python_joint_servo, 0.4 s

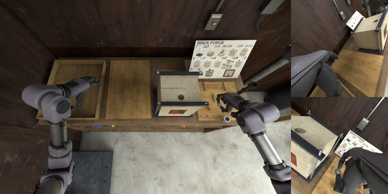R joints -13 49 117 42 -59 19, 435 -416 258, -3 10 -99, 100 8 -2, 8, tips 15 29 109, 22 60 110, 5 45 64, -12 43 57, -28 39 52. L joints 9 20 131 36 -100 -8, 451 270 361, 0 0 -100, -86 50 0, 96, tips 15 25 117, 27 -118 116, 5 -119 117, -17 -119 114, -42 -113 95. Torso joints 786. Base. Head 0 68. Camera 216 0 934, 37 0 -93, 0 -100 0
right.servo_j([-0.233, 0.857, 2.036, 0.736, -1.022, 0.327])
right.gripper.move(0.008)
right.move_thumb(0.015, 0.029, 0.109)
right.move_index(0.022, 0.060, 0.110)
right.move_middle(0.005, 0.045, 0.064)
right.move_ring(-0.012, 0.043, 0.057)
right.move_little(-0.028, 0.039, 0.052)
left.servo_j([0.154, 0.346, 2.294, 0.626, -1.750, -0.136])
left.gripper.move(0.096)
left.move_thumb(0.015, 0.025, 0.117)
left.move_index(0.027, -0.118, 0.116)
left.move_middle(0.005, -0.119, 0.117)
left.move_ring(-0.017, -0.119, 0.114)
left.move_little(-0.042, -0.113, 0.095)
torso.move(0.786)
base.move(0.000, 0.000, 0.000)
head.move(-0.001, 1.195)

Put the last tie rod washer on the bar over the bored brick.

right.servo_j([-0.066, 0.819, 2.087, 0.952, -1.232, 0.031])
right.gripper.move(0.000)
right.move_thumb(0.016, 0.034, 0.107)
right.move_index(0.022, 0.055, 0.108)
right.move_little(-0.027, 0.039, 0.052)
left.servo_j([0.154, 0.348, 2.294, 0.628, -1.749, -0.135])
left.move_index(0.028, -0.119, 0.116)
left.move_middle(0.005, -0.120, 0.118)
left.move_little(-0.042, -0.114, 0.094)
